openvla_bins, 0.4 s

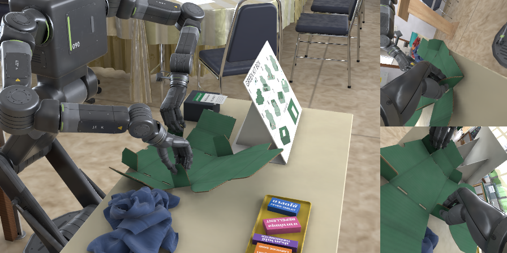R -43 127 1527, 20 93 31, 58 -37 72, 0, tips 15 45 121, 17 56 124, 4 56 125, -12 55 122, -28 56 110. L -44 7 1774, 30 93 23, 59 -37 72, 0, tips 16 -43 122, 21 -54 125, 4 -55 123, -12 -56 122, -28 -54 109. Base. Camera 869, 0 -89 -46

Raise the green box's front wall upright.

124 127 130 113 138 109 0 128 128 128 128 131 130 128 128 128 127 129 129 128 128 128 140 132 120 162 107 170 0 128 128 128 128 128 128 128 128 128 128 128 128 128 128 128 128 128 128
